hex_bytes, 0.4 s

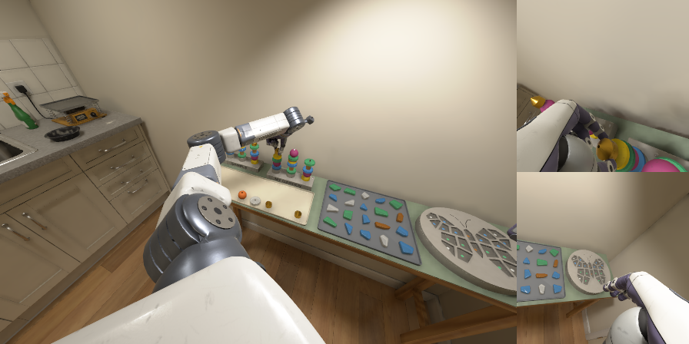R 365 186 138, 0 100 0, 89 0 46, 96, tips 15 -12 123, 21 106 124, 4 106 125, -13 107 122, -28 104 102. L 93 449 702, 0 100 0, 44 0 -90, 13, tips 13 -27 124, 16 -65 125, 6 -45 70, -10 -42 62, -22 -40 57. Base. Head 63 40. Camera 610, 0 64 77, 100 0 0

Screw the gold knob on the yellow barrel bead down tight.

800800800800800800000800800800800800800800800800800800800800800800800800800800800800FFF7C17BF80382782580C800800800800800800800800800800800800800800
